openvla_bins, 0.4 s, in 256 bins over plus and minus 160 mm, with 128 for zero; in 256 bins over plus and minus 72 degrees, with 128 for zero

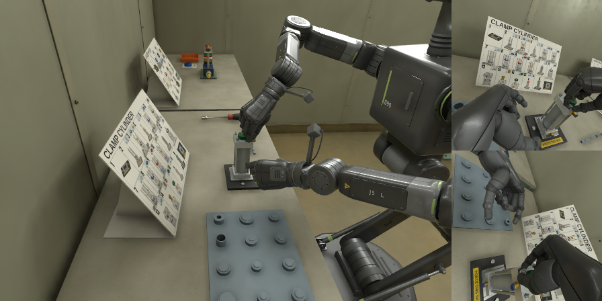R 80 -41 915, -22 73 64, -64 39 -66, 1, tips 15 34 125, 16 57 126, 7 44 68, -10 41 60, -22 40 55. L 103 43 823, -8 0 100, 100 -3 8, 40, tips 15 -9 124, 15 -85 125, 7 -44 74, -10 -41 66, -21 -39 60. Base. Camera 614, 2 -85 -53

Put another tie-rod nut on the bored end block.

128 128 128 128 128 128 25 128 124 128 127 135 127 128 127 130 128 128 130 128 128 130 128 128 128 128 128 128 107 128 128 128 128 128 128 128 128 128 128 128 128 128 128 128 128 128 128
